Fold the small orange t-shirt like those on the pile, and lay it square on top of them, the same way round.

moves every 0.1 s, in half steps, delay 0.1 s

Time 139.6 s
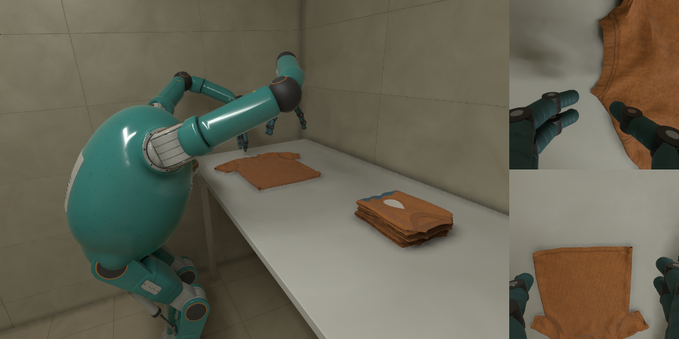C520 R530561525500600500408500460126t500424645i512574646m488574647e522522453 L484606629500600500532500405033t500525646i512476647m488476647e415518624

L498500501
hold
L500500500
hold
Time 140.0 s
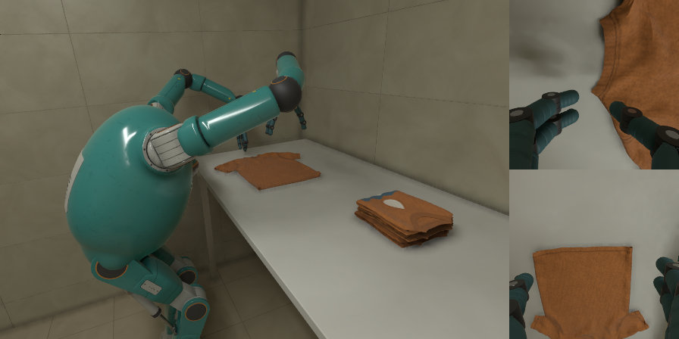C520 R530561525500600500408500460126t500424645i512574646m488574647e522522453 L484606630500600500532500405033t500525646i512476647m488476647e416516623

Rt500506500i500494500m500495500 Lt500504500i500496500m500495500
R496504501t500513500i500487500m500488500 L498498494500494500500t500509500i500491500m500491500
R492510501t500513500i500488500m500488500 L496494489500488500500
R488512503t500510500i500489500m500489500 L494494485500484500500e491504504
R488512503t500507500i500488500m500489500 L493494483500482500500e488510507
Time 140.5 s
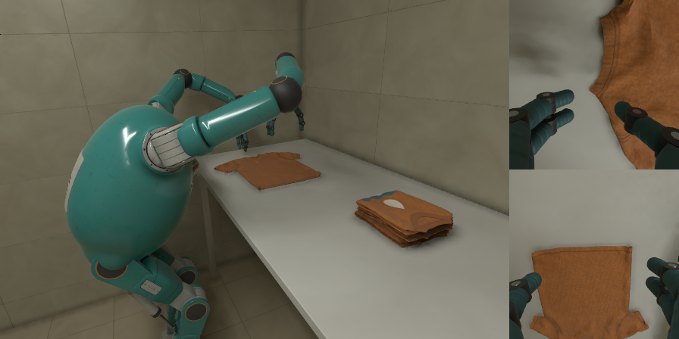C520 R529562525500600500408500460110t500436645i512562647m488563647e522522453 L483606628500600500536500407046t500532646i512469647m488469647e415515623

R486514503t500505500i500488500m500489500 L493494483500480500500e488510507
R486516501t500505500i500488500m500489500 L493494481500478500500e488510507
R486518501t500506500i500488500m500489500 L492494480500478500500e488510507
R486518503t500508500i500488500m500489500 L492494480498478501500e486512508
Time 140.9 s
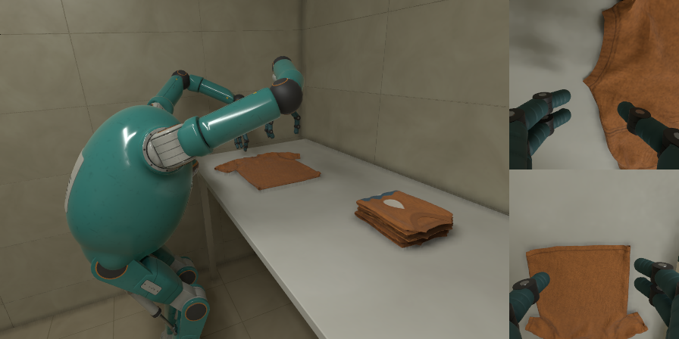C520 R526565526500600500408500460090t500443646i512549647m488551647e522523453 L482604625500600500549500413050t500534646i512467647m488467647e412517625

R486520503t500509500i500488500m500489500 L492494480498476501500e488512507
R484520502t500509500i500488500m500488500 L489494478500474500500e488514507
R484520502t500509500i500495500m500488500 L489494477500474500500e485510506
R484520502t500509500i500495500m500495500 L489496477500474500500e490514506
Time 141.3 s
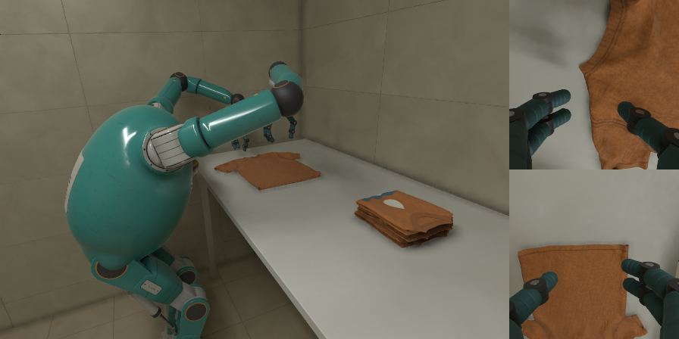C520 R523570526500600500408500460067t500453646i512535647m488538647e523525453 L480603620500600500565500424050t500534646i512467647m488467647e409520626

R484522502t500510500i500496500m500495500 L491494476500472500500e490512506
R484524502t500512500 L488496475500470500500e489510504
R482524503t500503499i500496499m500494499 L486496475500470500500
R481524501499500498500t500511498i500490498m500489498 L486496475500470500500
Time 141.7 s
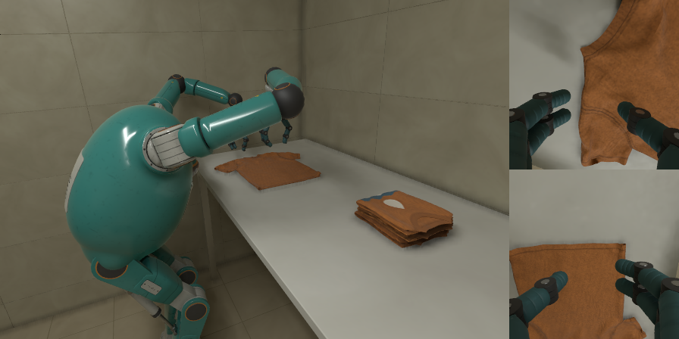C520 R519574527499600500408500460049t500464646i512530647m488530647e523526453 L477602615500600500579500439050t500534646i512467647m488467647e406522627

R484522502t500503500i500498500m500498500 L488496475500470500500
R484526502t500510498i500495499m500496499 L486498475498470501500
R483526500t500499501i500505501m500506501 L486498475498468501500
R483526500 L486500475500468500500e493508503
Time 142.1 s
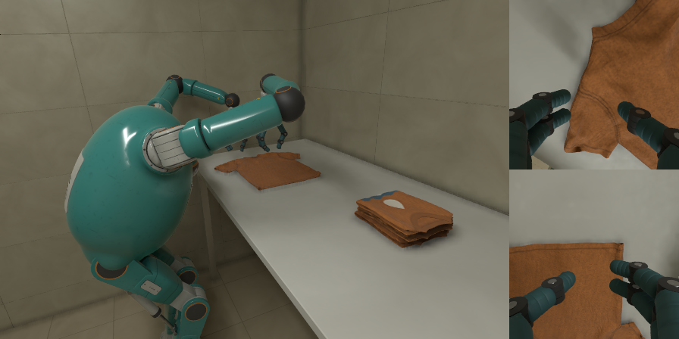C520 R515580527500600500408500460036t500472645i512525646m488524646e524529453 L474601609500600500591500459050t500534646i512467647m488467647e404522627

R483526500 L484500476501470502500
R484526502m500502500 L484500476500470500500
R485526500t500499500 L484500476500468500500
R485526500 L484502476500468500500
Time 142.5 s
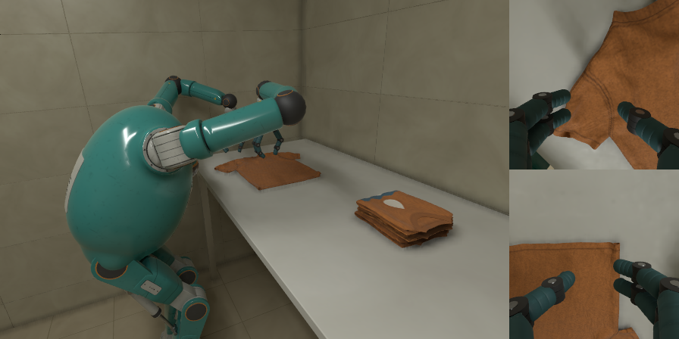C520 R512585527500600500408500460041t500471646i512529647m488529647e525531454 L471601604500600500598500481050t500534646i512467647m488467647e402523628

R486526501e501504502 L485502478500470500500
R486526501 L483504479500470500500
R487526499 L483506479498470501500
R487526499 L485506478498470501500
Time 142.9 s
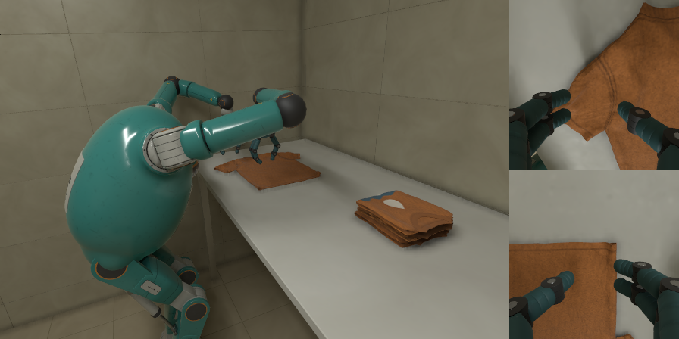C520 R508591527500600500408500460042t500470645i512529647m488529647e525533454 L467602599500600500600500505050t500534646i512467647m488467647e401524628

R487526499 L483506479501472502500
R487524499 L484506481500472500500
R489524498 L484508481500474500500
R489522500 L484508481500474500500
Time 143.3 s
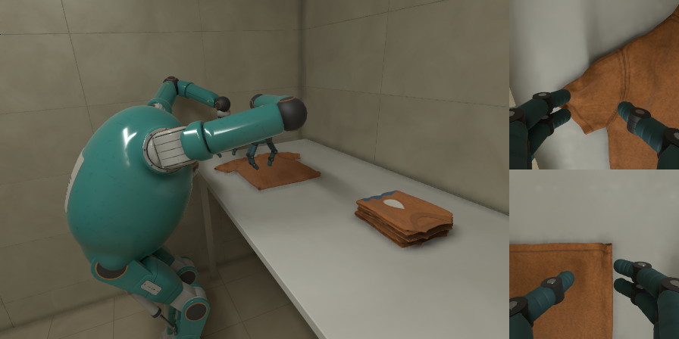C520 R505597527500600500408500460042t500470645i512529647m488529647e526536455 L464603594500600500596500527050t500534646i512467647m488467647e400524628

R489522500 L486508482500476500500
R489522500 L487508484500478500500e500496500
R491520499 L488508485500478500500e500496500
R493518498 L486508486500478500500e501496497
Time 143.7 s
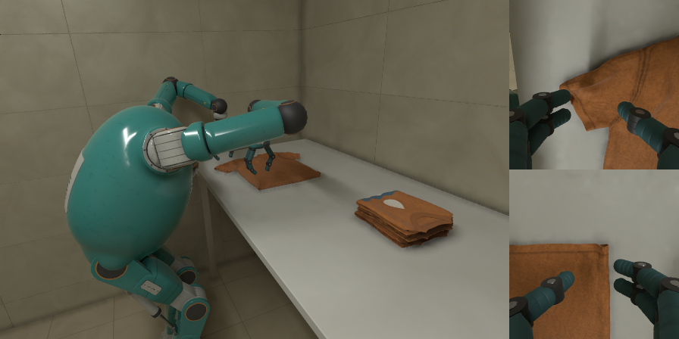C520 R503602527500600500408500460042t500470645i512529647m488529647e526538456 L461605591500600500590500544050t500534646i512467647m488467647e399524628

R493520498 L486508486498480501500
R493516498 L489506487498482501500
R493514498 L489506489500484500500
R496512500 L492506490500488500500
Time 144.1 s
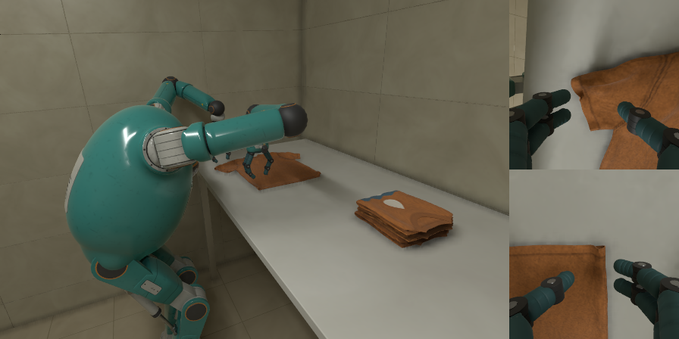C520 R501606526500600500408500460042t500470645i512529647m488529647e526540456 L458606588500600499582500557050t500534646i512467647m488467647e399524628

R497508499
R498502501 L499502498500498500500
L500500500
hold
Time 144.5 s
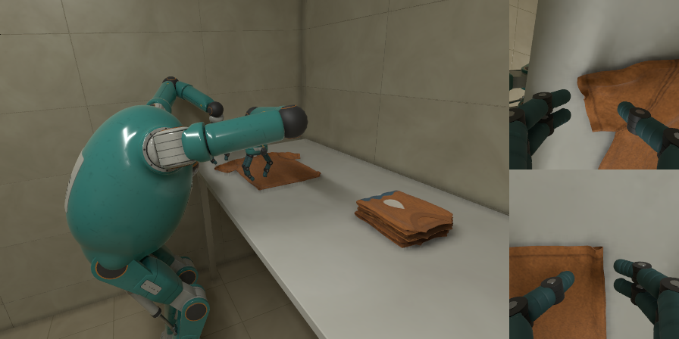C520 R500607526500600500408500460042t500470645i512529647m488529647e526541457 L457607586500600500578500562050t500534646i512467647m488467647e399524628

hold
R500500504 L498500505 B500498500
R495500510 L495500510 B500495500
R492500514 L492500514 B500492500
R492500518 L492500518 B500489500
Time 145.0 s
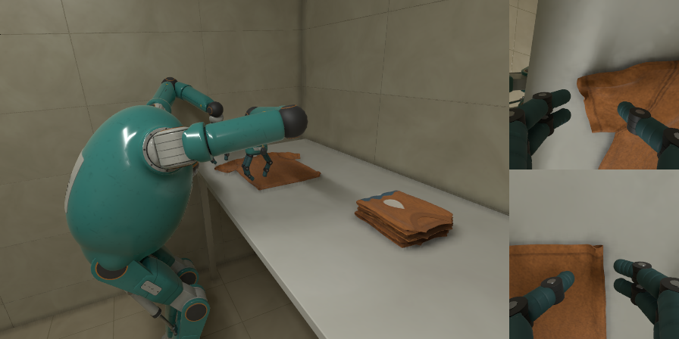C520 R500607527500600500408500460042t500470645i512529647m488529647e526541457 L456607587500600500578500562050t500534646i512467647m488467647e398525628

R492500523 L492500523 B500487500
R490500523 L490500523 B500486500
R490500523 L488500524 B500486500
R488500524 L490500523 B500487500
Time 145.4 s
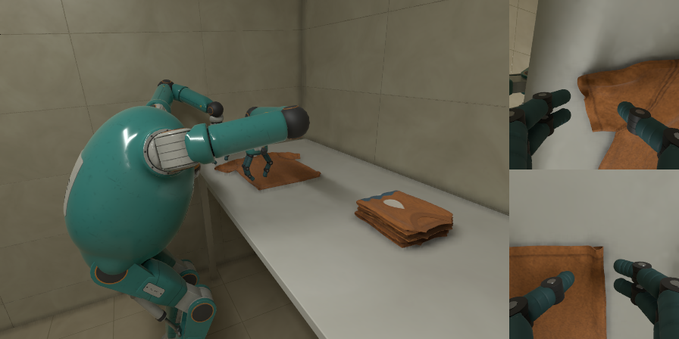C520 R501607526500600500408500460042t500470645i512529647m488529647e528542457 L457607586500600500578500562050t500534646i512467647m488467647e395527623

R490500523 L491500521 B500489500
R492500518 L492500518 B500490500
R494500513e494490513 L495500515 B500493500
R497500508e497492508 L497500508 B500496500
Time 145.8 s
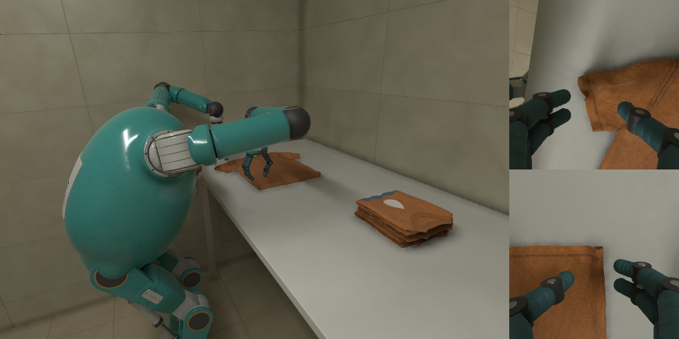C520 R501607526500600500408500460042t500470645i512529647m488529647e529542457 L457607586500600500578500562050t500534646i512467647m488467647e391530618

hold
hold
hold
hold
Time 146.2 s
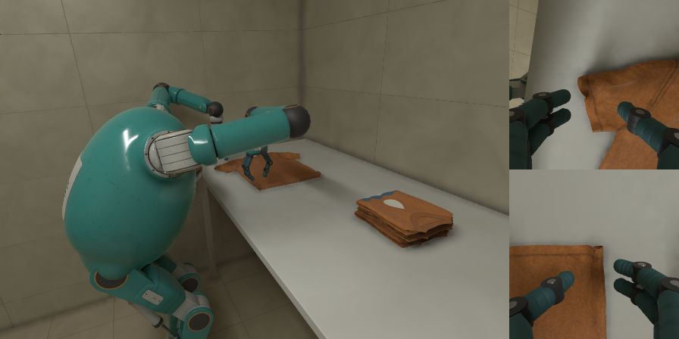C520 R500607526500600500408500460042t500470645i512529647m488529647e528541457 L456607586500600500578500562050t500534646i512467647m488467647e391530617

R499506498 L499506498
R497514499 L497512497500498500500
R496518500 L495518498
R496520500 L495520498500498500500
R495522498 L494522496500496500500
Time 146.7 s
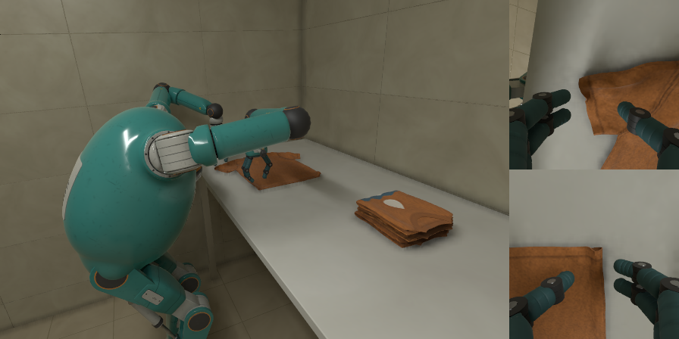C520 R500610526500600500408500460042t500470645i512529647m488529647e529542458 L456609586500600500578500563050t500534646i512467647m488467647e391530617

R495522498 L494522496
R496520500 L495520498500498500500
R497516499 L497514497500498500500
L499508498
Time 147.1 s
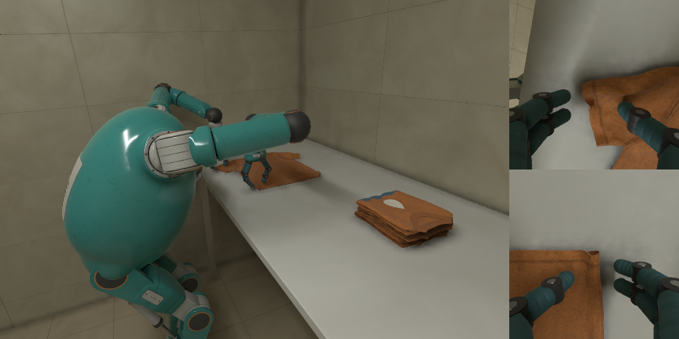C520 R499614526500600500408500460042t500470645i512529647m488529647e529545458 L455614585500600500577500564050t500534646i512467647m488467647e392531618

R500502500
hold
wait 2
R500502500 L500500500
R500504500 L500502500
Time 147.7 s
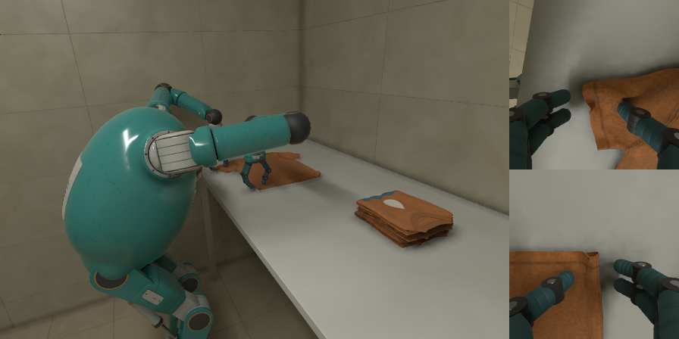C520 R499615526500600500408500460042t500470645i512529647m488529647e529546458 L455615585500600500576500565050t500534646i512467647m488467647e392531618

R500504500 L500504500
R500504500
L500502500
R500502500 L500504500
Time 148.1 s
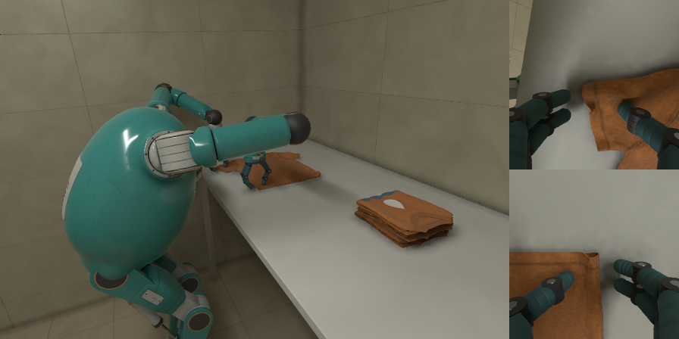C520 R499616526500600500408500460042t500470645i512529647m488529647e529546458 L455616585500600500576500565050t500534646i512467647m488467647e392531618

R500504500
L500502500
L500502500
hold
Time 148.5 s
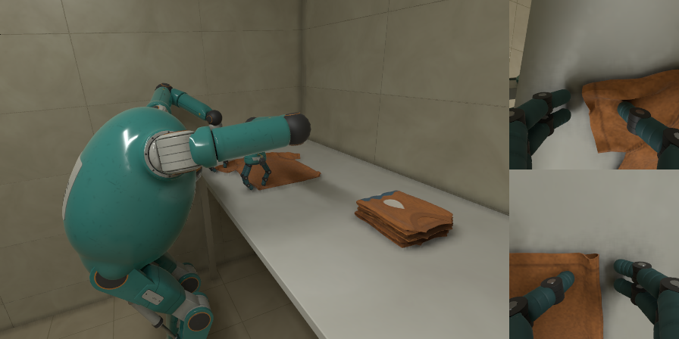C520 R499617526500600500408500460042t500470645i512529647m488529647e529547458 L455616585500600500576500565050t500534646i512467647m488467647e393531618

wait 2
R500502500
L500502500
R500504500 L500504500
R500504500 L500504500
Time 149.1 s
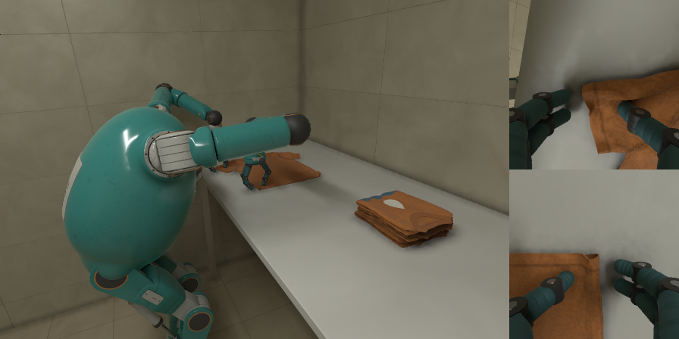C520 R499617526500600500408500460042t500470645i512529647m488529647e529547458 L455617585500600500576500565050t500534646i512467647m488467647e393531618

R500506500 L500504500
L500504500
R500504500
R500504500 L498504501t500501500
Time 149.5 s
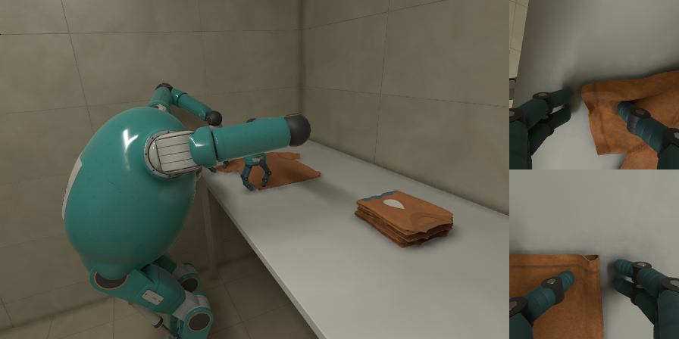C520 R499618526500600500408500460042t500470645i512529647m488529647e529547458 L455617585501600500576500565050t500534646i512467647m488467647e393531618

R500504500
hold
L500504500
hold
Lt500501500
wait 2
Rt500504500i500495500m500495500 Lt500496500i500505500m500505500
hold
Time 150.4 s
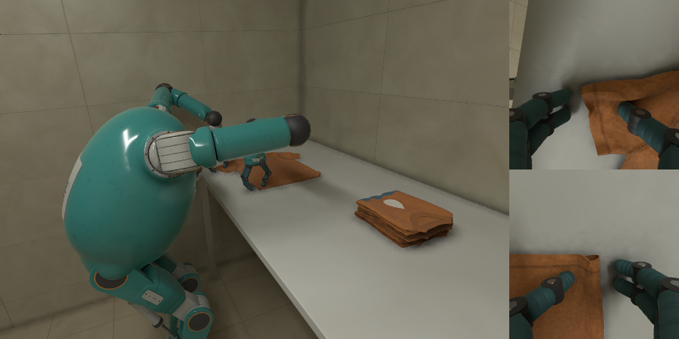C520 R499618526500600500408500460042t500470645i512529647m488529647e529547458 L455617585501600500576499565050t500534645i512467647m488467647e393531618

Rt500505500i500495500m500495500 Lt500496500i500505500m500505500
Rt500504500i500495500m500495500 Lt500496500i500505500m500505500
Rt500504500i500495500m500495500 Lt500496500i500506500m500505500
Rt500504500i500495500m500495500 Lt500496500i500506500m500505500
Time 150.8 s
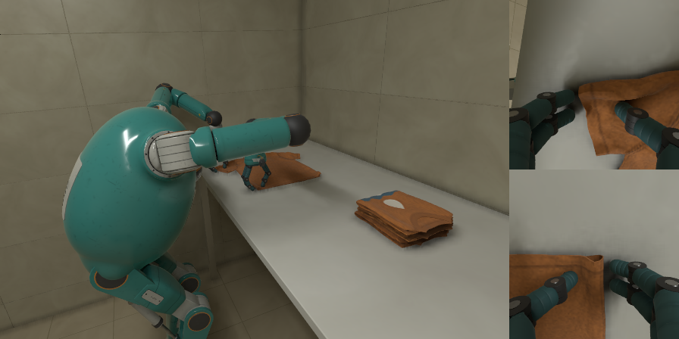C520 R499618526500600500408500460032t500474645i512524647m488524647e529547458 L455617585501600500576499565042t500531645i512472647m488472647e393531618

Rt500504500i500495500m500495500 Lt500496500i500506500m500505500
Rt500504500i500495500m500495500 Lt500496501i500506500m500505500
Rt500504500i500495500m500495500 Lt500496501i500506500m500505500
Rt500504500i500495500m500495500 Lt500496500i500506500m500505500
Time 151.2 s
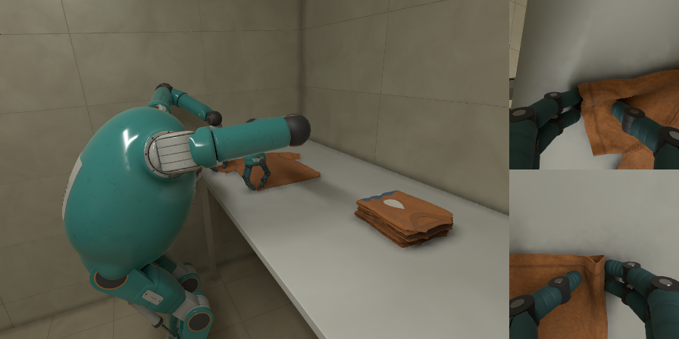C520 R499618526500600500408500460022t500478645i512518647m488518647e529547458 L455617585501600500576499565031t500527645i512479647m488478647e393531618

Rt500504500i500495500m500495500 Lt500495500i500506500m500505500
Rt500504500i500495500m500495500 Lt500494500i500506500m500505500
Rt500504501i500495500m500495500 Li500506500m500505500
Rt500504501i500495500m500495500 Lt500495500i500506500m500505500
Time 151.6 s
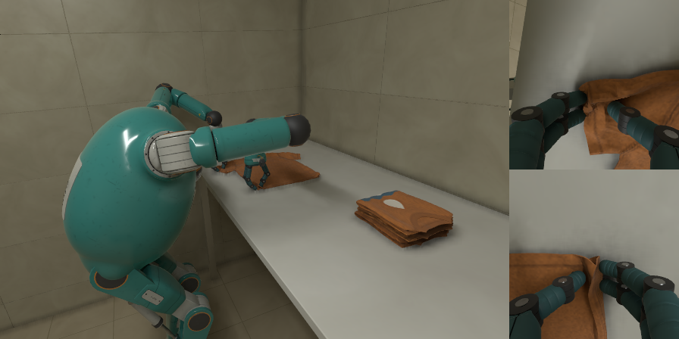C520 R499618526500600500408500460013t500483645i512512647m488512647e529547458 L455617585501600500576499565020t500522645i512485647m488484647e393531618

R500506500t500504500i500495500m500495500 Lt500495500i500506500m500505500
R499506498t500505500i500495500m500495500 Lt500495500i500506500m500506500
R499504498t500505500i500495500m500495500 Lt500495500i500506500m500506500
Ri500495500m500495500 Lt500495500i500506499m500506499
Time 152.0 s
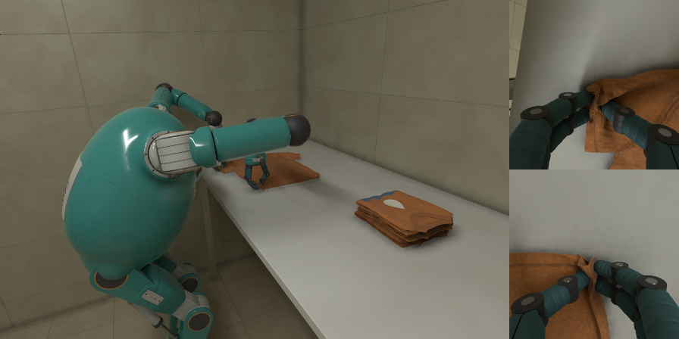C520 R499618526500600500408501460002t500487645i512507647m488507647e529547458 L455617585501600500576499565009t500517645i512492647m488489647e393531618

Rt500505500i500494500m500494500 Lt500495500i500506499m500506499
Rt500506498i500495498m500494498 Lt500495500m500506499
Rt500516492i500487493m500487493 Lt500500501m500505500
Rt500525486i500480489m500479489 Lt500499500i500502499m500501500
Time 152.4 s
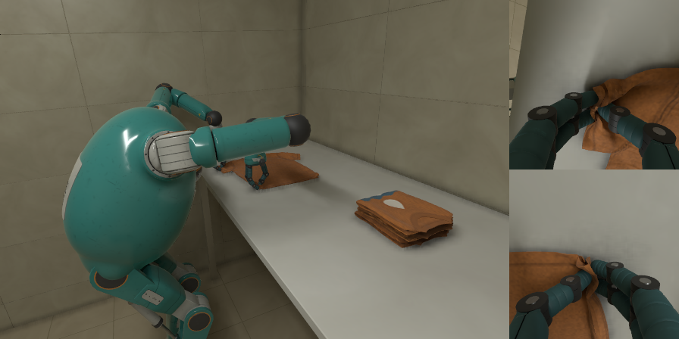C520 R499618526500600500408500460000t500489646i512504648m488504648e529547458 L455617585501600500576499565000t500512646i512497647m488495647e393531618

Rt500527485i500479488m500478488 Lt500490496i500509496m500507497
Lt500480490i500516492m500514492
L498504501t500474486i500521488m500519489
hold
hold
hold
L497504499
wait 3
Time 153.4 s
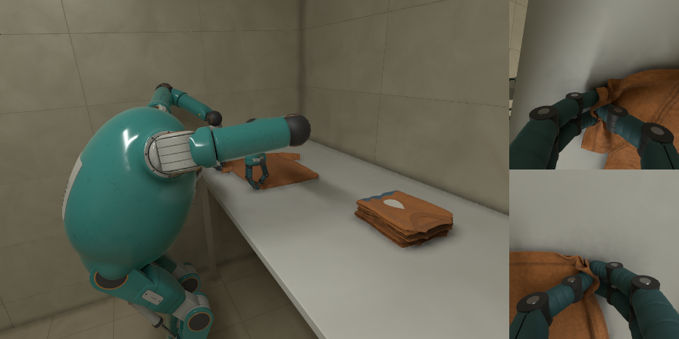C520 R499618526500600500408500460000t500491645i512503647m488503647e529547458 L455617585501600500576499565000t500510645i512498647m488498646e393531618

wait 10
R500502500 L500500500
R500500500 L503494501501502502500
R500496500 L506486504501504502500
R503492501 L508480503500504500500
R505488502 L510476505500504500500
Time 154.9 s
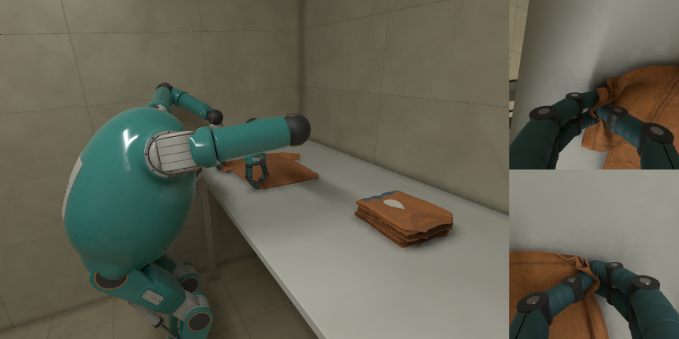C520 R499617526500600500408500460000t500491645i512503647m488503647e529547458 L456615586500600500577500563000t500510645i512498647m488498646e393531618

R505488502 L513474506500506500500
R505488502 L516472507500508500500
R507486502 L518472508500508500500
R510486503 L521470509500508500500
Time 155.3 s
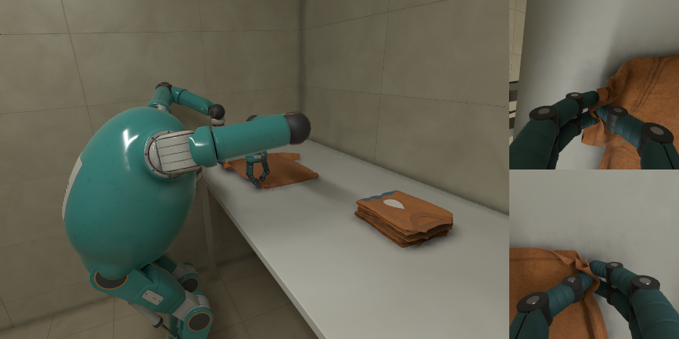C520 R500615526500600500408500460000t500491645i512503647m488503647e529546458 L458609587500600500580500559000t500510645i512498647m488498646e393530618

R510486505 L523470510500508500500
R510486505 L528470511500508500500
R511486506 L531470514500508500500
R513488506 L534472515500508500500
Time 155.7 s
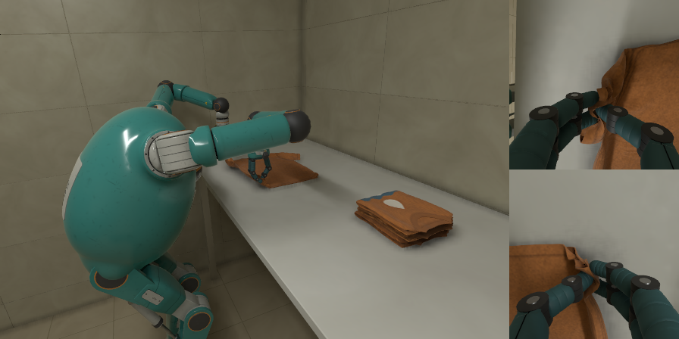C520 R503612527500600500408500460000t500491645i512503647m488503647e529544458 L464602589500600500584500555000t500510645i512498647m488498646e396528617

R513488506 L536476516500508500500
R516488507 L539480517500510500500
R517490506 L540482519500510500500
R517494506 L542486520500510500500e536484494
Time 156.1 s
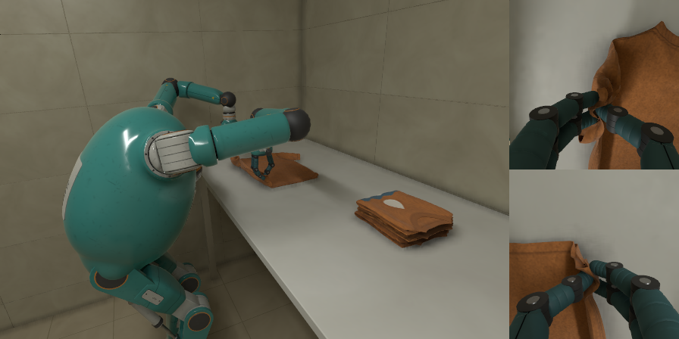C520 R506609529500600500408500460000t500491645i512503647m488503647e529543458 L472597593500600500587500548000t500510645i512498647m488498646e402525617

R518496508 L542490520500510500500e536480492
R518496508 L544496519502510499500e538488494
R516498509500502500500 L544502519502510499500e539494495
R516502507 L542506520500510500500
